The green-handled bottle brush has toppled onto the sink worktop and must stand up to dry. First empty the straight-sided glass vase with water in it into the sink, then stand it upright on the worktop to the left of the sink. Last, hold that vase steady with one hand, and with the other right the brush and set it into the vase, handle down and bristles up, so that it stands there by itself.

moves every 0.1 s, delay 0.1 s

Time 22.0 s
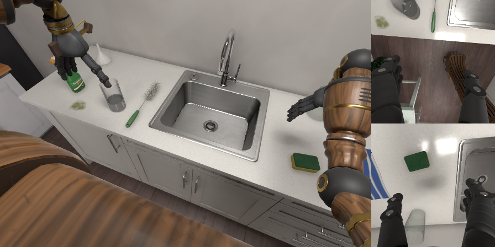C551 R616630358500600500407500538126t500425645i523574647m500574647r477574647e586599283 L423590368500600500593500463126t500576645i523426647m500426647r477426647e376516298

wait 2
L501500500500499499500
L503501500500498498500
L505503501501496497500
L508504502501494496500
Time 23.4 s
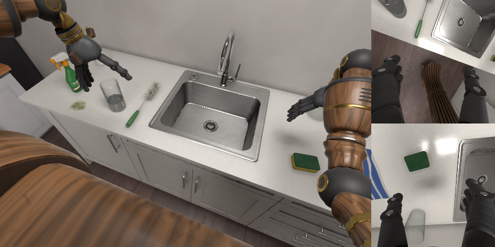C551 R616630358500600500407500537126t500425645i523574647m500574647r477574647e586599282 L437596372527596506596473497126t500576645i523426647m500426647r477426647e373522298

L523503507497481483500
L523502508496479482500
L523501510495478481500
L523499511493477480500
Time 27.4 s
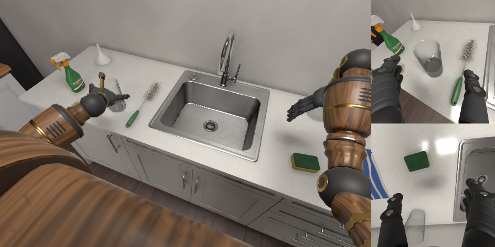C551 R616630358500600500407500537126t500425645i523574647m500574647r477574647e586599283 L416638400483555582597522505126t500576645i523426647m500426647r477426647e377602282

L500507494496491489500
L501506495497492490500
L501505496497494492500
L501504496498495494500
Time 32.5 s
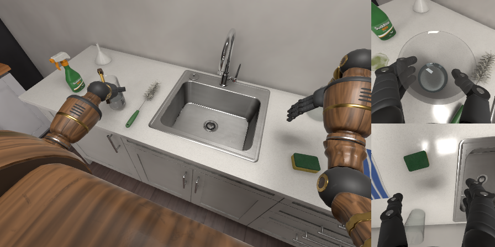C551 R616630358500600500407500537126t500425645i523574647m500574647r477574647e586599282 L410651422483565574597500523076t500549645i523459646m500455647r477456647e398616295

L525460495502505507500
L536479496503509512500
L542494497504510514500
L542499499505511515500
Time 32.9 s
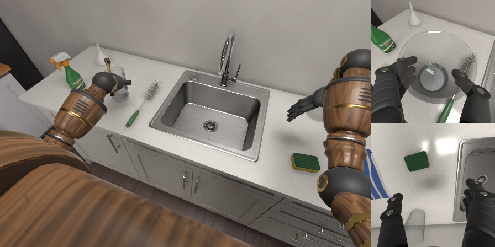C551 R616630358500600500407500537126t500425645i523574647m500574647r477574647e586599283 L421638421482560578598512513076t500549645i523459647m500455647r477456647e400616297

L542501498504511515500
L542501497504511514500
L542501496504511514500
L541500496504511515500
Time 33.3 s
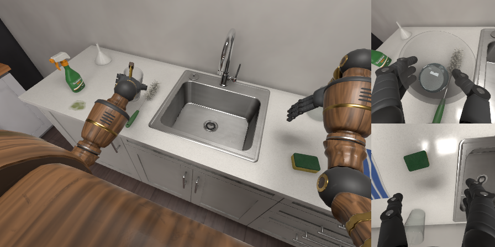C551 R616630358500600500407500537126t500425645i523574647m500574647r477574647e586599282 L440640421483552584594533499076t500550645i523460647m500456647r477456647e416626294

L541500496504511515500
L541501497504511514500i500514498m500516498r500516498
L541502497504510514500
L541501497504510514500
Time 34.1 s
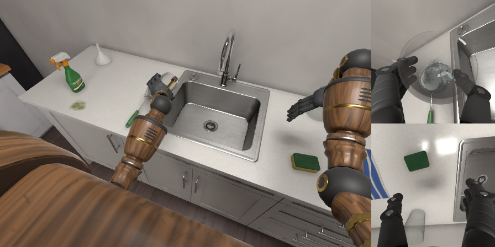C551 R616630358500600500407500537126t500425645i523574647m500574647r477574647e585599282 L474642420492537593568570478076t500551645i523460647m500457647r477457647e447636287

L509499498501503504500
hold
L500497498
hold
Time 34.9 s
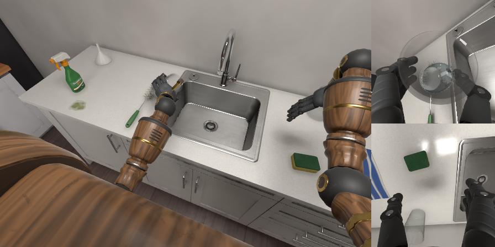C551 R616630358500600500407500537126t500425645i523574647m500574647r477574647e585599282 L478643419494536593564573476076t500551645i523461646m500457647r477457647e450636286

hold
hold
hold
L501498498502500504500
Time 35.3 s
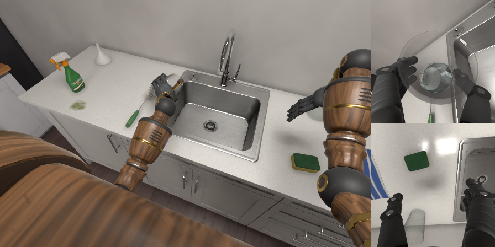C551 R616630358500600500407500537126t500425645i523574647m500574647r477574647e586599282 L478642419494535593563574476076t500551645i523461646m500457647r477457647e451636286

L503499497504501509500
L505499496505501513500
L506499495506501515500
L507499495506501516500
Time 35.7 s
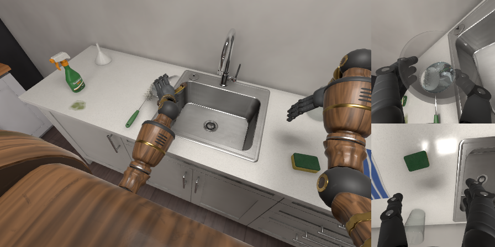C551 R616630358500600500407500537126t500425645i523574647m500574647r477574647e586599282 L479643419491530595554581479076t500551645i523461646m500457647r477457647e453637284

L506500496506501516500
L506499496507502516500
L505500495507502516500
L506500495507501515500
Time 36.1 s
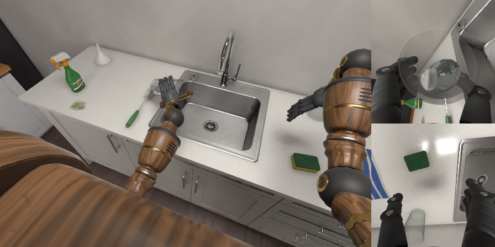C551 R616630358500600500407500537126t500425645i523574647m500574647r477574647e585599282 L482643417487519597533593486076t500551645i523461646m500457647r477458647e457637281

L506499496507501515500i500512499m500514499r500514499
L506498496507501515500
L506498496507501515500
L505499496507500514500
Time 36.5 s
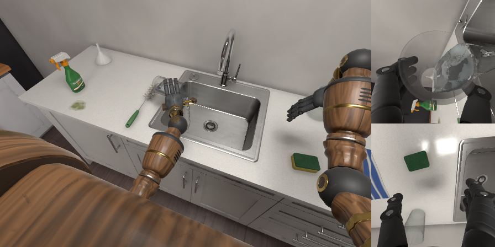C551 R616630358500600500407500537126t500425645i523574647m500574647r477574647e585599282 L485644416486505599509600496076t500551645i523461647m500457647r477458647e460637279

L505498496507500513500
L505497495507500512500
L505497495507500512500
L505498496508500512500
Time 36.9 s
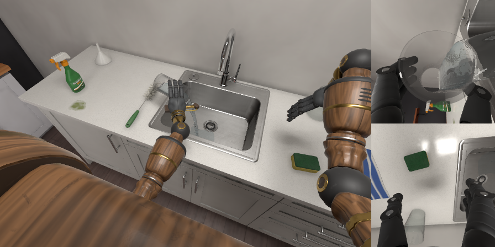C551 R616630358500600500407500537126t500425645i523574647m500574647r477574647e586599282 L487644415486493599490599506076t500551645i523461647m500457647r477458647e462637278

L504498496508500512500
L504498496507500512500
L505498496507500511500
L504498497506500509500
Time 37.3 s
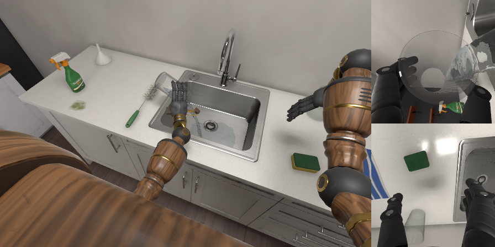C551 R616630358500600500407500537126t500425645i523574647m500574647r477574647e585599282 L489644413489480597473595516076t500551645i523461647m500457647r477458647e462637279

L503498497505500507500
L501498498503500505500
L500498499
hold
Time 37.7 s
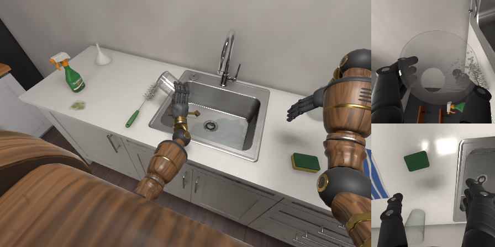C551 R616630358500600500407500537126t500425645i523574647m500574647r477574647e585599282 L490644413491474596465591521076t500551645i523461647m500457647r477458647e463637280

hold
L500498499
hold
hold
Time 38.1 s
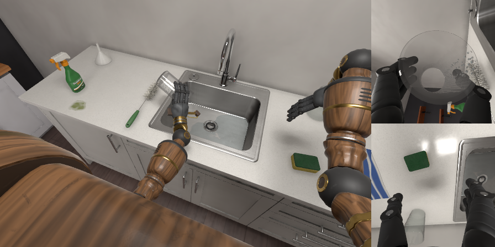C551 R616630358500600500407500537126t500425645i523574647m500574647r477574647e585599282 L490643413491474596465591521076t500551645i523461647m500457647r477458647e463637280

hold
hold
L498498500498500497500
L497498501496500492500
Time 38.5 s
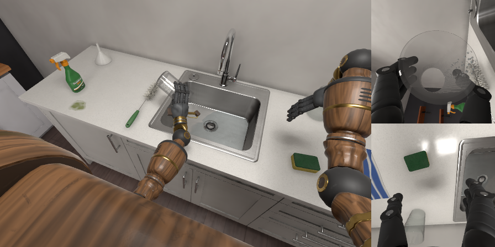C551 R616630358500600500407500537126t500425645i523574647m500574647r477574647e586599282 L490644413490474596466592521076t500551645i523461647m500457647r477458647e463637280

L495497502493500488500
L493498503491500486500
L492498503491500485500
L492497504491500485500
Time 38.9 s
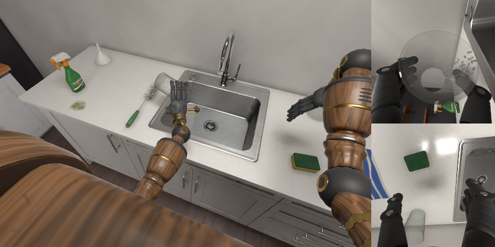C551 R616630358500600500407500537126t500425645i523574647m500574647r477574647e585599282 L487644414487488598484598510076t500551645i523461647m500457647r477458647e462637279

L492495504491500485500
L492495504492500484500
L491494504492499484500
L490492504492499484500
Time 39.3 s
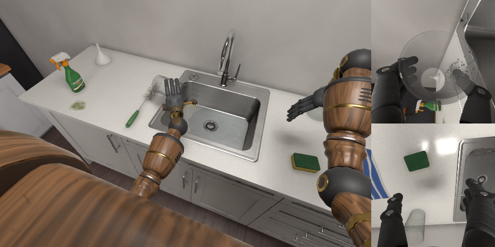C551 R616630358500600500407500537126t500425645i523574647m500574647r477574647e586599282 L484644416486503599506600498076t500551645i523461647m500457647r477458647e460637279

L490490504493499483500
L489490504494499483500
L489489504494498483500
L488490504494498483500
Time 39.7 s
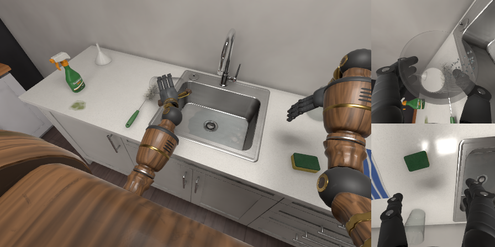C551 R616630358500600500407500537126t500425645i523574647m500574647r477574647e586599282 L479641418487520597534593486076t500551645i523461647m500457647r477458647e456637282

L487490504494498483500
L484491504495497483500
L480491505495495483500
L477493506495494484500
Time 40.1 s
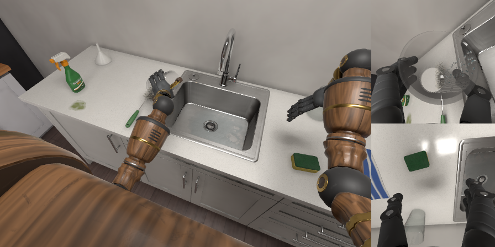C551 R616630358500600500407500537126t500425645i523574647m500574647r477574647e585599282 L473638421490531594558579480076t500551645i523461647m500457647r477458647e449636286

L475493508496493484500
L472495508496491485500
L469496508496490485500
L467497508497489485500
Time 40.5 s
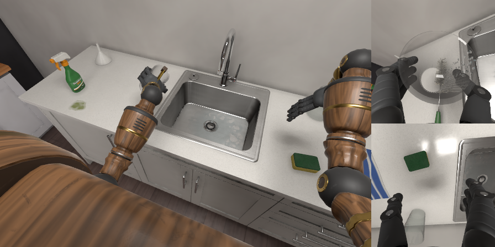C551 R616630358500600500407500537126t500425645i523574647m500574647r477574647e586599282 L462636424488541591578560483076t500551645i523461647m500457647r477457647e439633293

L466497508497489486500
L466497508497489486500
L466496508497489486500
L467496508497489486500
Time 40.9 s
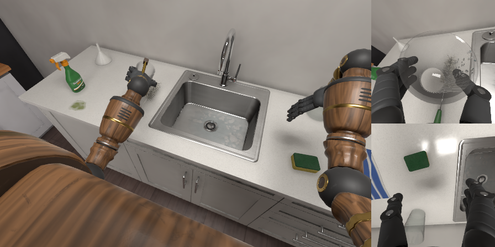C551 R616630358500600500407500537126t500425645i523574647m500574647r477574647e586599282 L448636428484548587590543493076t500551645i523461647m500457647r477457647e429628299

L467497508497489486500
L466497508496489485500
L466496508496489485500
L466497508497490486500
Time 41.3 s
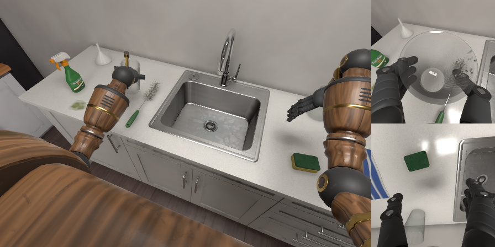C551 R616630358500600500407500537126t500425645i523574647m500574647r477574647e586599282 L432636432482557580598519509076t500551645i523461647m500457647r477457647e419622305

L467504508497491487500
L469510508498492489500
L476519506499495494500
L482524505499498498500
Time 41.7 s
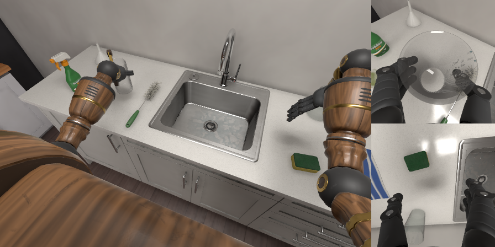C551 R616630358500600500407500537126t500425645i523574647m500574647r477574647e586599282 L418640436483563575598501522076t500550645i523460647m500456647r477457647e412615309

L488527504
L490525503
L494520500
L497513499
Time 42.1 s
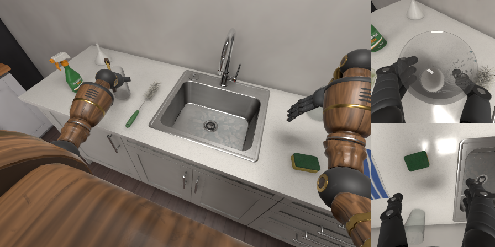C551 R616630358500600500407500537126t500425645i523574647m500574647r477574647e586599282 L412652439483564574597501522076t500550645i523460647m500456647r477457647e413615309

L500509499
L500507498
L501502498
hold
